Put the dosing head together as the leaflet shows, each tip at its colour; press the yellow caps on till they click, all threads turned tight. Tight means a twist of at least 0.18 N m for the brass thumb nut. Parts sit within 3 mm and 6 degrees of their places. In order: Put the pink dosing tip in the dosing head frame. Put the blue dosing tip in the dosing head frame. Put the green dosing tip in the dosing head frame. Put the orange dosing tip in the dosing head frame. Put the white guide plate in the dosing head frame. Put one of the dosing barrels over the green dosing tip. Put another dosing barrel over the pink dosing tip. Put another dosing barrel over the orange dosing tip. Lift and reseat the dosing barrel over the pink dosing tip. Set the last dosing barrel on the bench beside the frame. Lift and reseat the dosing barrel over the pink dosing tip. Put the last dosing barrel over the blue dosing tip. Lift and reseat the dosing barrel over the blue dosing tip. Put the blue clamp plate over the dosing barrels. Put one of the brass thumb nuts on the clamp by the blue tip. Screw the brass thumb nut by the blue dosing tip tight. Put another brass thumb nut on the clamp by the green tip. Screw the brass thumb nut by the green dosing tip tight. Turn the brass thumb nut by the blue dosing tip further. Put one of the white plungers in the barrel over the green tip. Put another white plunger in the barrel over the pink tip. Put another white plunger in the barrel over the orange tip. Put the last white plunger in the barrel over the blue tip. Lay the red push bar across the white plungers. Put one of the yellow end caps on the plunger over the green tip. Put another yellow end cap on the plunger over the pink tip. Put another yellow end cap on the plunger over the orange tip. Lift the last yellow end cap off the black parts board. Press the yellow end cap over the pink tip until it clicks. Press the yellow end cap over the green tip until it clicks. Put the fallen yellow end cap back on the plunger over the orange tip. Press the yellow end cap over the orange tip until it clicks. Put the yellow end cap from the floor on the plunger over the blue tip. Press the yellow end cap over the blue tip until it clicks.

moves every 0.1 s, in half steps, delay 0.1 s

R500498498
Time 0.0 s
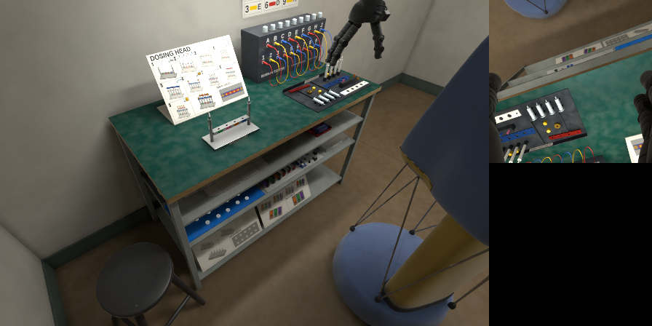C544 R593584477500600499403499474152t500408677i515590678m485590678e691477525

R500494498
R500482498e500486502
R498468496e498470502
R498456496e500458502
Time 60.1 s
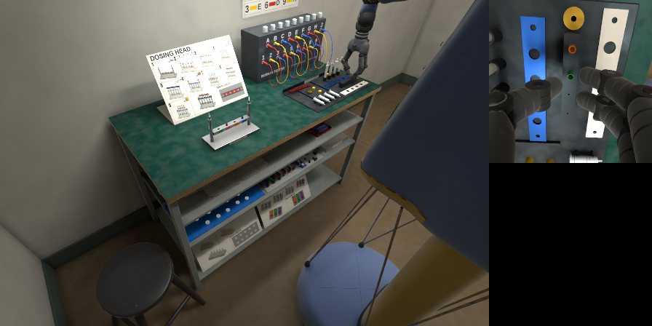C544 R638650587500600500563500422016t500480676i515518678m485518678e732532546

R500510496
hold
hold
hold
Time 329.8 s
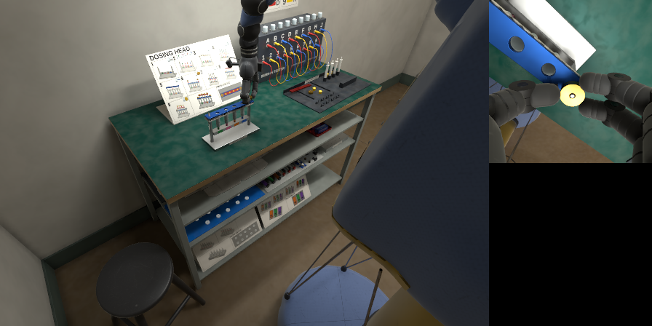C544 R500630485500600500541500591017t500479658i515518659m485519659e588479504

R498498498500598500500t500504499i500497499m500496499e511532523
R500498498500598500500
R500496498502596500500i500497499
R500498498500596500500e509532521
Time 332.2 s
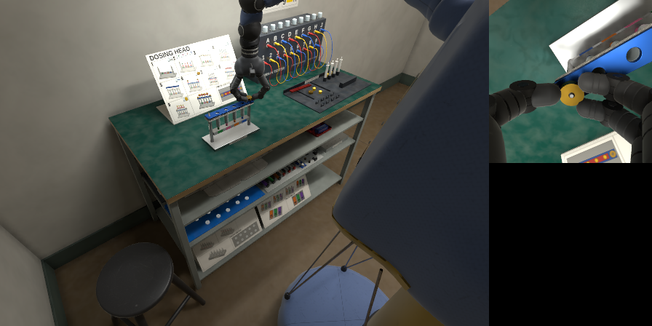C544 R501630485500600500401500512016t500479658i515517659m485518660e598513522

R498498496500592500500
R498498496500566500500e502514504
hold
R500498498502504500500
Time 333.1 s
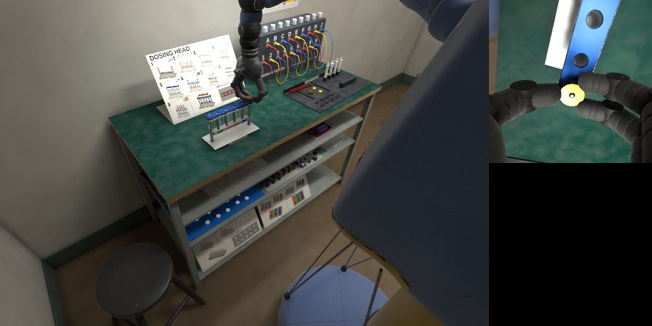C544 R501630485499600500422499563016t500479658i515517660m485518659e598515522

R498498498500472500500t500498500i500502499m500502500e495464490
R500498498500438500500t500497500i500504500m500503500e495462488
R500496498500418500500t500497500i500504500m500504500
R502496498500412500500
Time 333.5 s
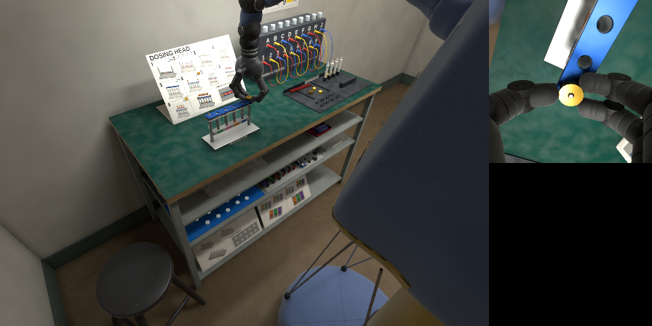C544 R501631485499600500407499536021t500476658i515519659m485520660e597508520

R502498498500408500500i500503500m500502500e498482494
R500498498500406498500m500502500
R500496498500406498500e494478492
R498496498500410500500t500501500
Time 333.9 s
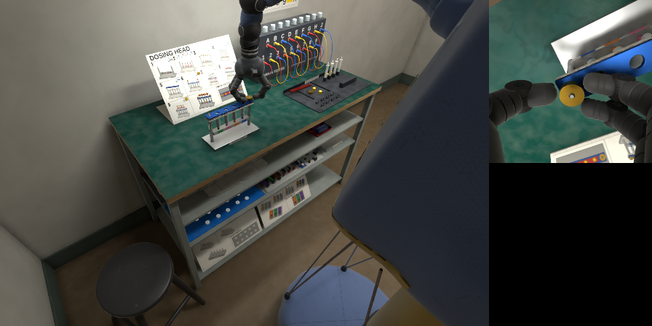C544 R501631486500600500406500466026t500474658i515523659m485523660e596503518

R500498498500414500500e500500500
R500498498500414500500
R498498498500410500500
R498496498500408500500e493480490
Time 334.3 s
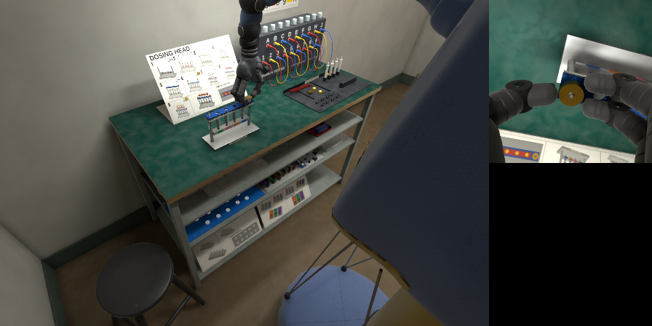C544 R501631486500600500448500414025t500475658i515523659m485524660e596501517

R498496498500406500500
R498496496500404500500e493478490
R500498498500406500500
R500496498500404500500e493476488
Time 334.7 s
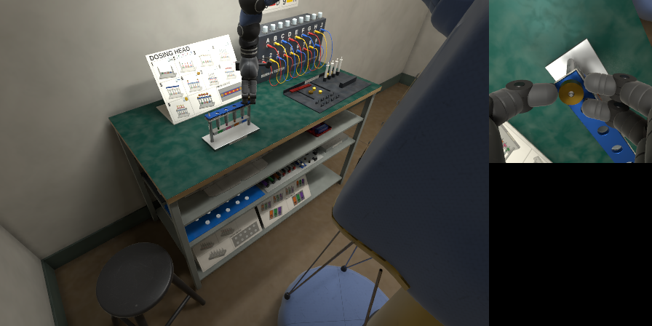C544 R500630486500600500519500402025t500475658i515523659m485524660e594495515

R500498496500402500500
R498496496500402500500e489476485
R498498496500404500500
R498496496500404500500e491476485
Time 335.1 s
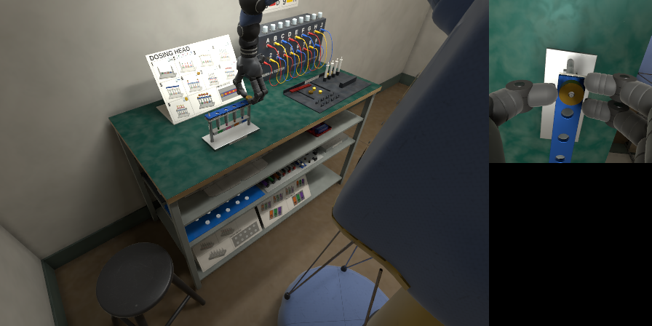C544 R500630486500600500580500441025t500475658i515523659m485524660e592489511

R500496496500402500500
R500498496500404500500e491476483
R500498496500402502500
R500496496500404500500e489474481
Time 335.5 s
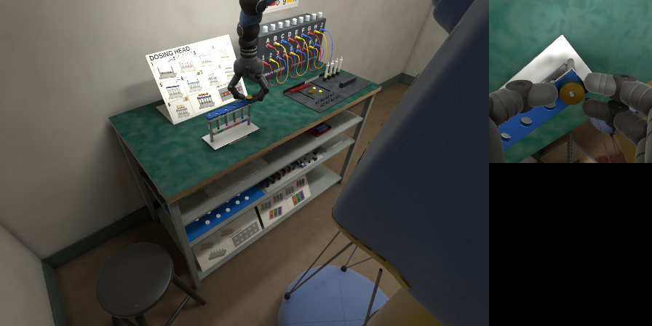C544 R500631485500600500599500512025t500475658i515523659m485524660e590483507

R500496496500404500500
R500496496500404500500
R502498496500402500500e487476479
R502498498500404500500
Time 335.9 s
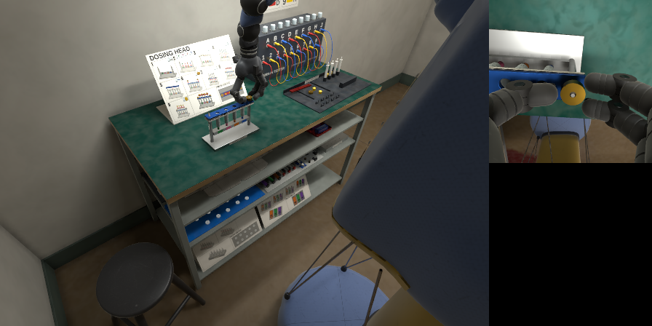C544 R500630485500600500565500576025t500475658i515523659m485524660e587476502

R502496496500404500500e485476477
R502496496500404500500
R500496496500404500500e483476477
R500498498500410500500
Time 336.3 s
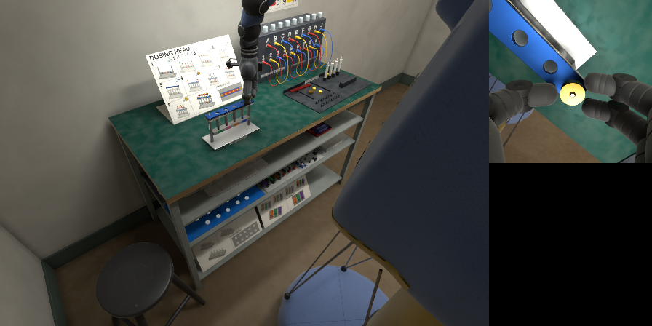C544 R501630485500600500496500600025t500475658i515523659m485524660e583470496

R500498498500444500500
R502498498
hold
hold
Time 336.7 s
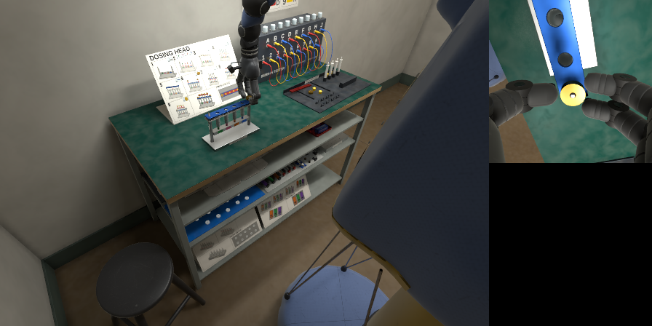C544 R501630485500600500462500593025t500475658i515523659m485524660e583468494

Rt500504500i500497500m500496500
R498498498500502500500t500505500i500496500m500495500e507518516
R498498498500504500500e511526523
R500498498500510500500t500499500i500496500m500495500e514532529
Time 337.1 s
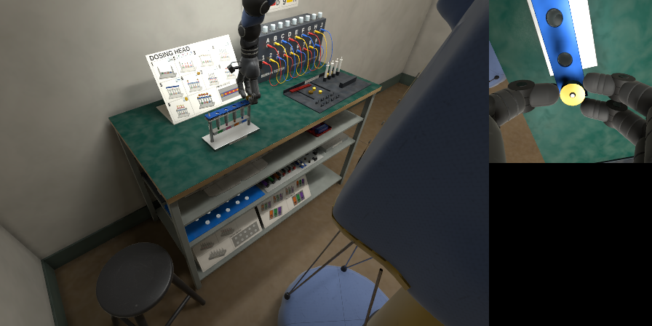C544 R501630485500600500463500593019t500478658i515520659m485520660e584471497

R500496498500542500500i500496501m500495500e518540537
R500498498500578500500i500496501m500501500
R498500496500594500500t500502499i500501500m500500499
R498498496502596500500t500504499i500500499m500499499
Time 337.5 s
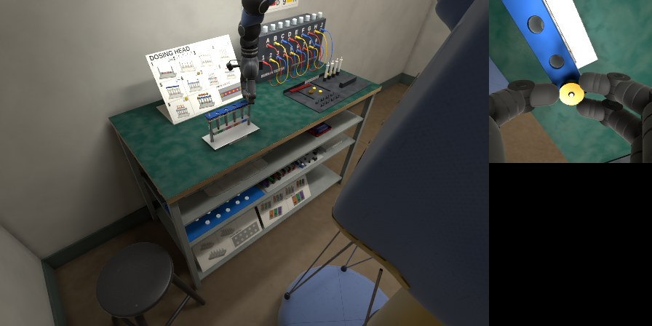C544 R501630485499600500504500600018t500477659i515517661m485519660e588478504

R498498496502596500500t500506498i500499498m500496498
R498498496500596500500e509532521
R498498498500598500500i500496498m500495498
R500498498500598500500
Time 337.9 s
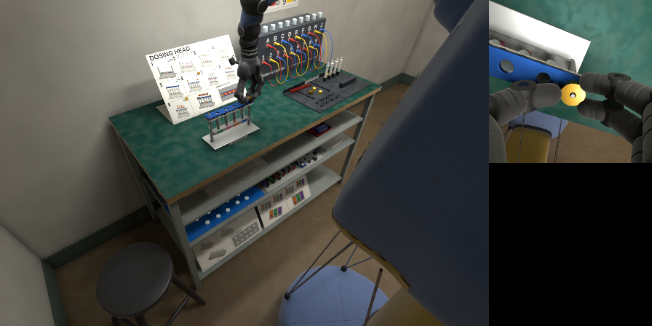C544 R500630485499600500571500570016t500479658i515518660m485518660e591485508

R500498498500596500500e507530518
R500496500500598500500m500496499
R500498498502598500500
R500498498502598500500e505530516
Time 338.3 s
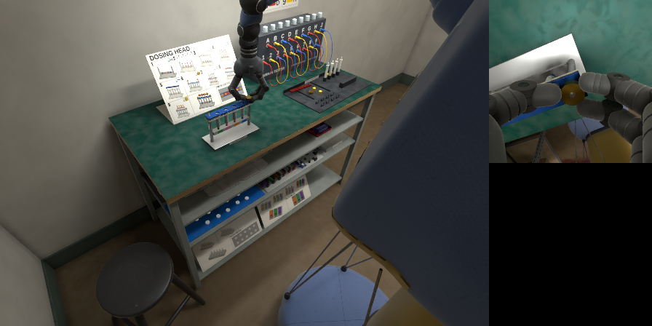C544 R500631485499600500600501503016t500479658i515517659m485517660e593491512

R500496498500596500500
R500498498500598500500
R500498498500598500500e503530512
R500498498500598500500
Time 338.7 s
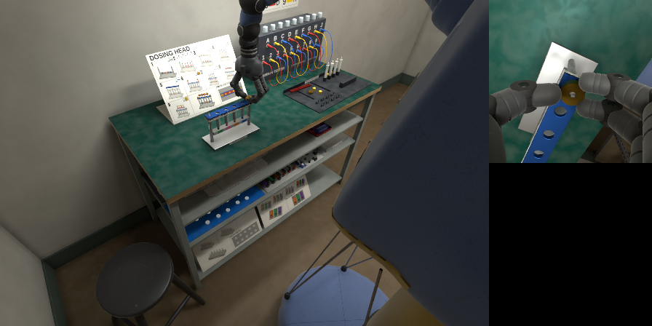C544 R500631486500600500575500434016t500479658i515517660m485517660e595497515

R500496496500598500500
R500498498500596500500e507526512
R500498496500594500500
R500496496502594498500
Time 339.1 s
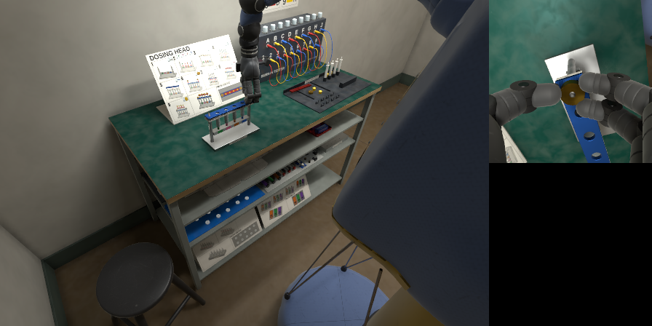C544 R501631486499600500511500401016t500479658i515518660m485517660e596503518

R500498496500592498500e501528510
R500498496500592500500
R500496496502592500500e504522508
R500498496500594500500
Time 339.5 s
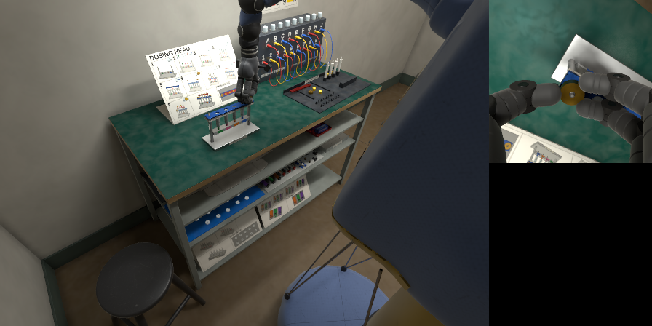C544 R501631486500600500443500418016t500479658i515517660m485517660e597508520

R500498496500594500500e506524508
R500498496500594500500
R498496494500594500500
R500498496500592500500e502522506
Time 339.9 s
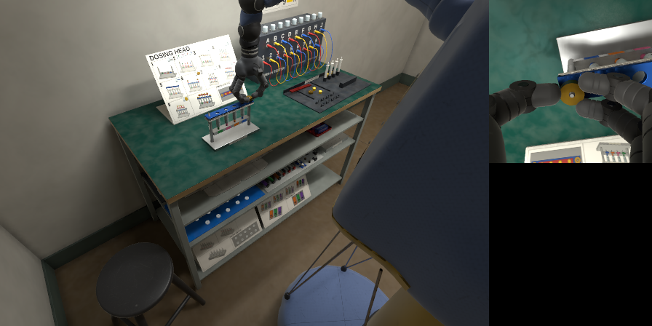C544 R501631486500600500403500476016t500479658i515517659m485517660e598513522

R498498496500592500500
R498496494502594500500
R498498496502594500500e502522506
R498498496500564500500
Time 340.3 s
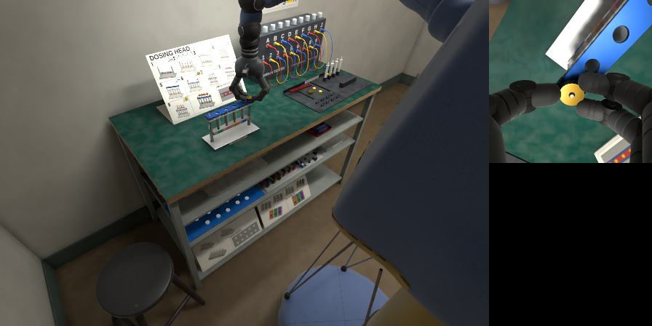C544 R501631485500600500411500546016t500479658i515517659m485517660e598517523

R498496496500526500500
hold
hold
Rm500498499e500490498
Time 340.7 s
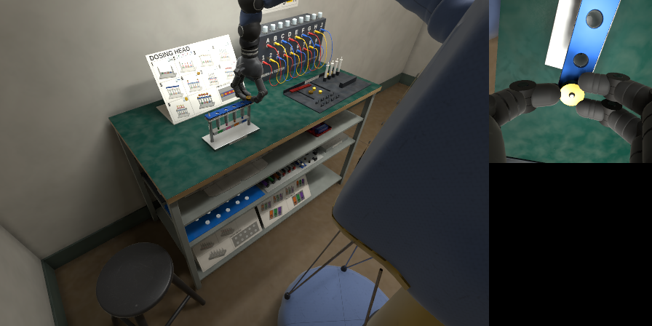C544 R501631485500600500422500563016t500479658i515517659m485517660e598517523

Rt500502499i500499499m500499499
R500494496t500499500i500501500m500501500e502488498
R500490498t500498500i500502500m500501500
R498474498500498500500t500497500i500503500m500503500
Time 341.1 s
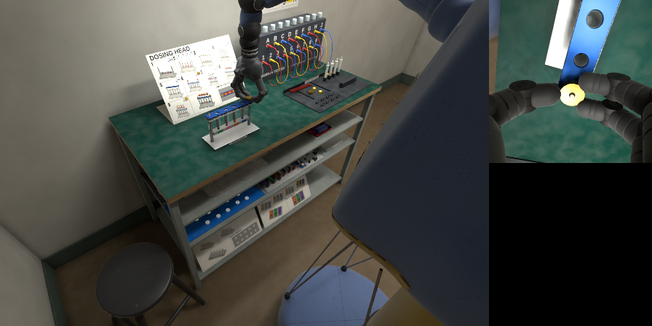C544 R501630485500600500422500563018t500478659i515518660m485518660e598514522

R504460502500494500500t500496500i500504500m500504500
R531466524500478500500i500506500m500506500
R559484549500458500500e571488514
R575500564500442500500e585494517
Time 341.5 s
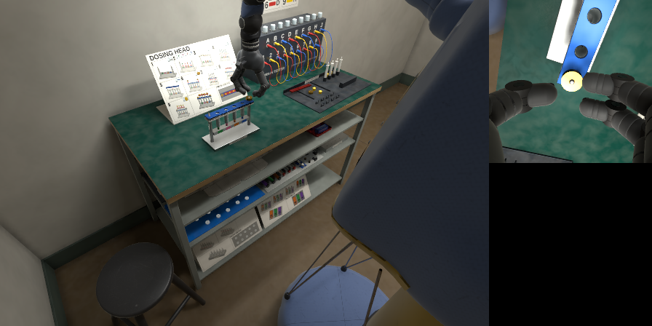C544 R505624489500600500415500553026t500474659i515523660m485523660e608510523

R576508568500432500500e585500515
R573514566500428498500e581504512
R571516562500426498500e576508510
R569514560500424498500e574506508
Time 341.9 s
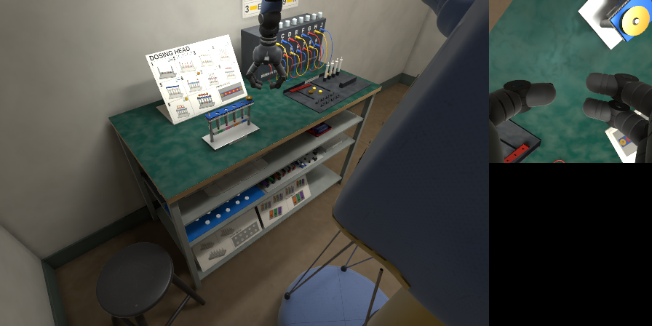C544 R522627505499600500400499503029t500473659i515525660m485525660e626510526

R567514558502424500500e570504504
R563516556502424500500e564504501
R563518556500424498500e560508501
R561516553500426498500e558512501
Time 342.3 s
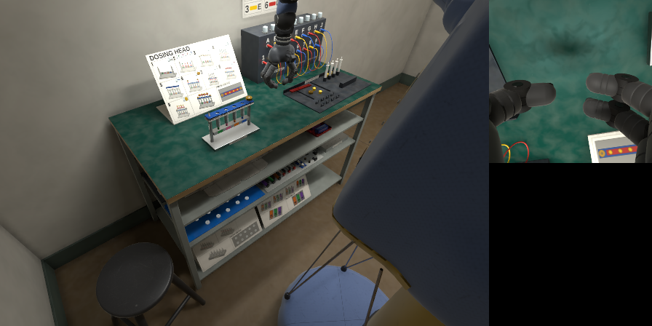C544 R537631519500600500415499447029t500473659i515525660m485525660e642511527

R561518553502424500500e558510499
R563518556502424500500e556506497
R565518558500422500500e554508495
R563520556500424500500e552510495
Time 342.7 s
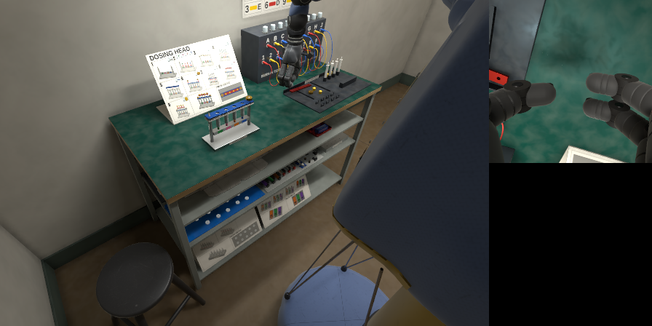C544 R551636532500600499459499409029t500473659i515525660m485525660e655512526

R565522556502426500500
R565522558502428500500
R571526562502426500500e544516494
R571530564502430500500e546522495
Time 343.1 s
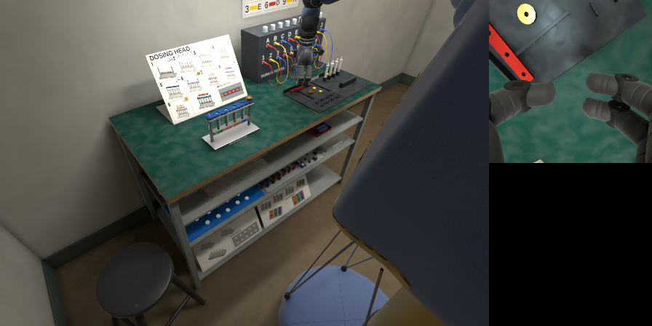C544 R566642545500600499515499401029t500473659i515525660m485525660e667515524

R565532558502440500500e548550499
R557534549502452498500e542554500
R536532530502470500500
R515524511502484500500
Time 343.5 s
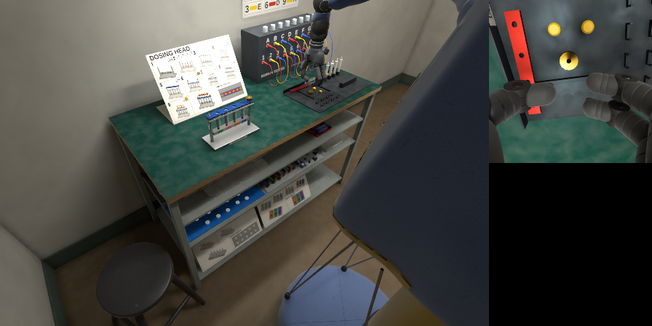C544 R580650558500600500554500416029t500473659i515525660m485525660e675523524

R504510500
hold
hold
R500488498500510500500t500502500i500498501m500498500
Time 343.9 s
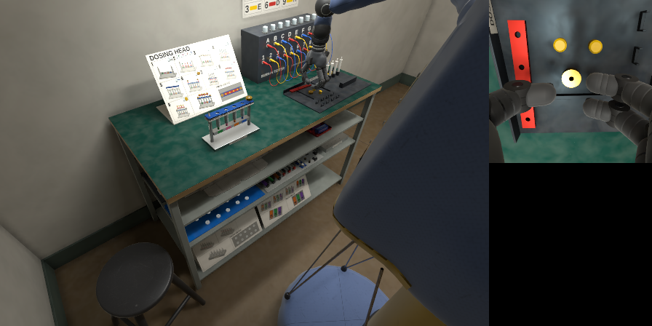C544 R581652559500600500558500419029t500473659i515525660m485525660e676524524

R500482498500520500500
R500480498500528500500
R500484498500528500500i500499500
R500496500500522500500
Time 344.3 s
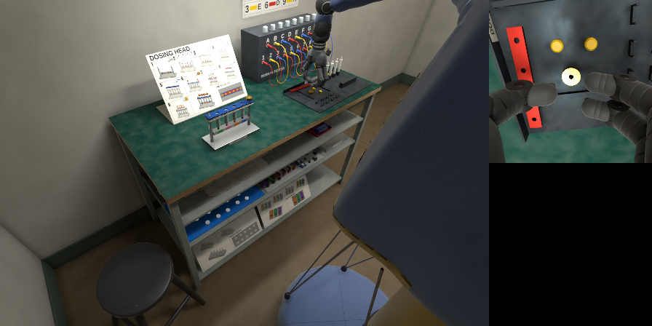C544 R581650559500600500544500410025t500475659i515523661m485523660e677524524

R500508500500516498500
R500508498
R500502496500502500500
hold
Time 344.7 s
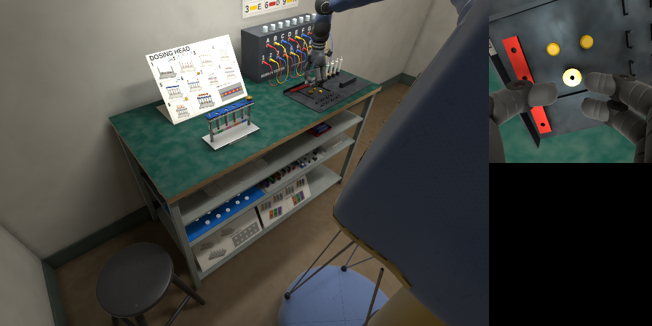C544 R581651559500600500535500406025t500475659i515523660m485523660e676525524

hold
R498516498
R498534498
R500538498
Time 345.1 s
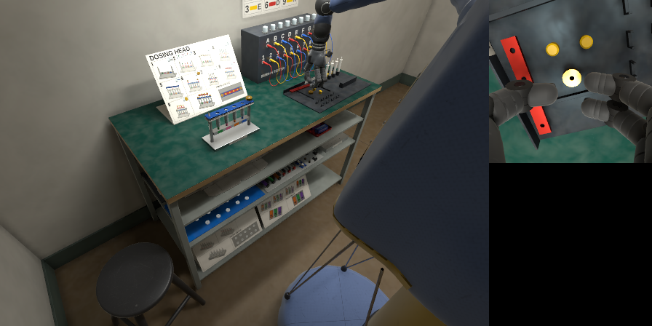C544 R581654559500600500535500406025t500475659i515523660m485523660e675527525

R500530498e502532504
R500520498e506530502
R500510496
hold
